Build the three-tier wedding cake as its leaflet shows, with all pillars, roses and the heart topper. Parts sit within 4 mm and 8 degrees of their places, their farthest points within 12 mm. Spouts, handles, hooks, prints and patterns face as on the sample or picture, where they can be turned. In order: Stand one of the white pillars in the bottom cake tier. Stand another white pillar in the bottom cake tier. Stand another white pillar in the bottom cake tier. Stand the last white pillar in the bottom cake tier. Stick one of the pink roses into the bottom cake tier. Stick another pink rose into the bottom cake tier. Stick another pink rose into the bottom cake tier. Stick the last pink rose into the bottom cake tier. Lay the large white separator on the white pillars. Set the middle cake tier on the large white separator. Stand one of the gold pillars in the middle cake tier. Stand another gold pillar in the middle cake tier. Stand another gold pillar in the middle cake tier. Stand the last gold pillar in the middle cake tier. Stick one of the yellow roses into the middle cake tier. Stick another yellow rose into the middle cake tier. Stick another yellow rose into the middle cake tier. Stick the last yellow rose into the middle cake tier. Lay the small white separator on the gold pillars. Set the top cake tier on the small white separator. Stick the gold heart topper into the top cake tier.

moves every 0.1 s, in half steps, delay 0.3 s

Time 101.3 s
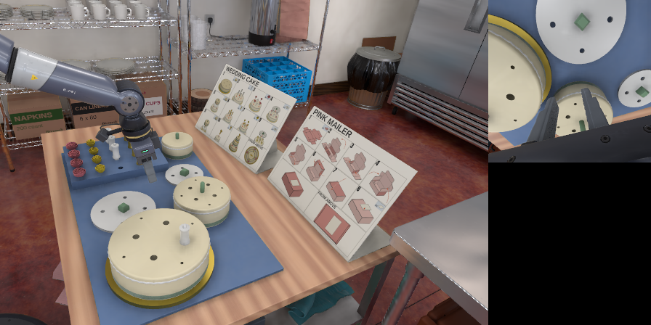C532 R446644458516598507456501590035e368546416

R436510584500476500500
R436512584502476499500
R437512586503474501500
R437510586501474502500
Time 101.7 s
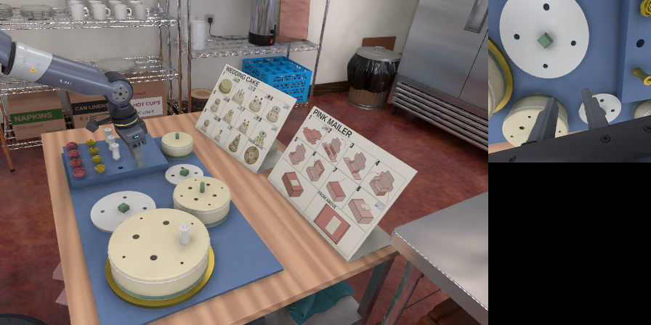C532 R433646478514599510439500579035e363545423

R437510586500474500500
R438510583502476499500
R437512581503480501500
R443516576501484502500
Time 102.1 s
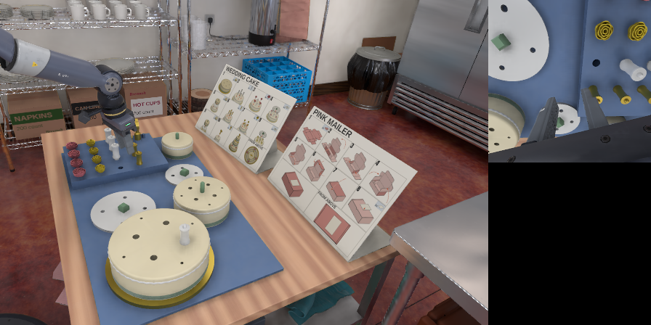C532 R419648498511599512425500566035e360547432

R453524563500490500500
R466538541
R482554518
R495562504503500501500
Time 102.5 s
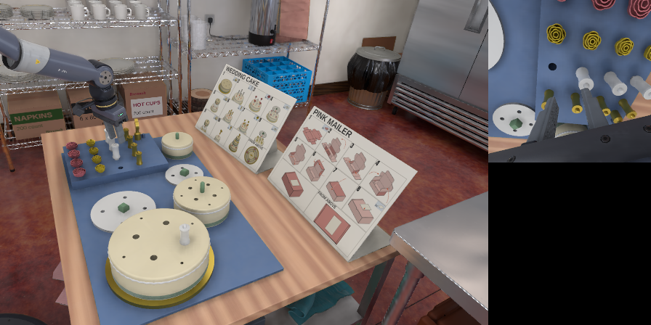C532 R407652516510599514416500555035e357550441

R499560498
R500548496
R498536496
R498522496
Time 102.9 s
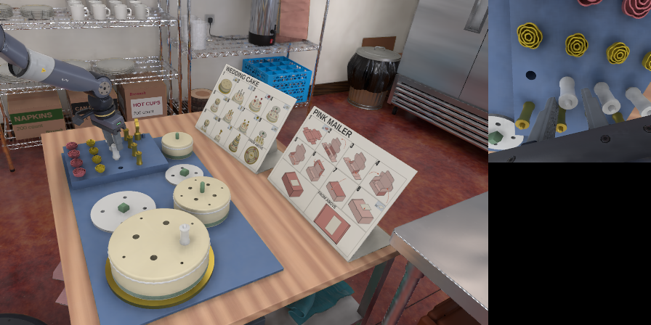C532 R404663520509598514416500554035e358555448

hold
hold
hold
hold
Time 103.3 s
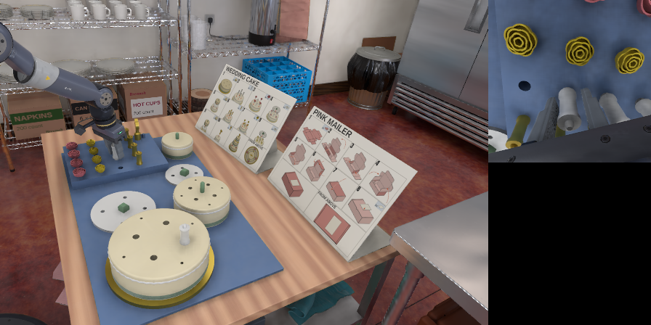C532 R403670520509598515416500554035e359559451

hold
R500498496
hold
hold
hold
R498500496500500500465
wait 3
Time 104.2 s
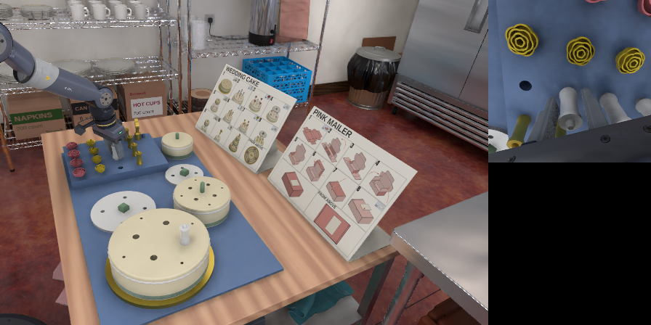C532 R404670520509598515416500554035e360558450

hold
hold
R498490496
R498474496
R500456496
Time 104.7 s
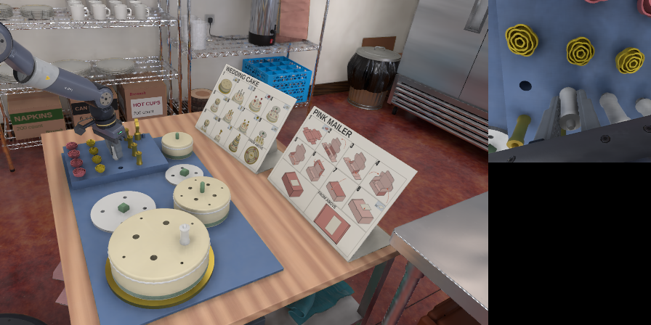C532 R404670520509598515416500554023e359558450

R501442493
R509442478
R521452452500504500500
R534468428500510500500
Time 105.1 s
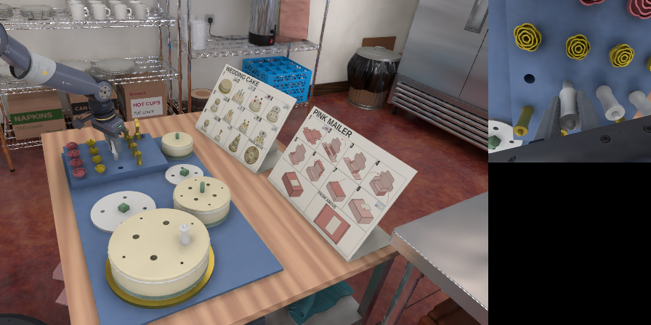C532 R404663520509598515416500554023e358556448

R542478411500516500500
R544484403500520500500
R547486400500524500500
R549488399500526500500
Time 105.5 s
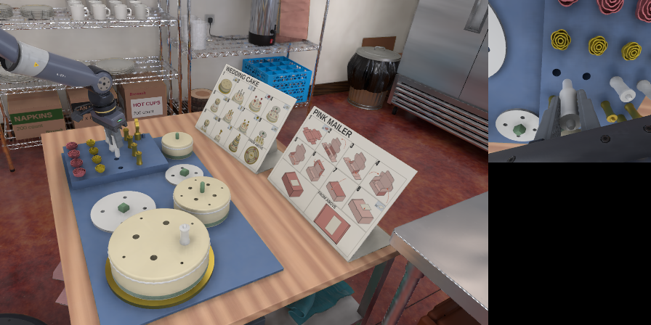C532 R409654509510598514419500558023e357550440

R549490399498526501500
R545488401498526501500
R547488400500528500500
R548488401499526498500
